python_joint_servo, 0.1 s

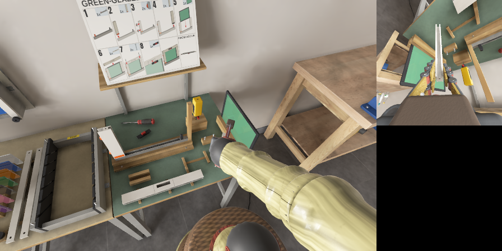R joints 2 -44 46 133 -62 22 -95, 391 -107 225, 53 -36 -77, 56 83 0, 18. Torso joints 162. Base. Head -19 52. Camera 41 167 868, 59 -20 -78, -32 -95 0
arm.servo_j([0.040, -0.775, 0.796, 2.319, -1.080, 0.390, -1.649])
arm.gripper.move(0.018)
torso.move(0.162)
base.move(0.000, 0.000, 0.000)
head.move(-0.330, 0.900)

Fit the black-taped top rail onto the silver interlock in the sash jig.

arm.servo_j([-0.124, -0.677, 0.802, 2.180, -0.989, 0.597, -1.505])
arm.gripper.move(0.001)
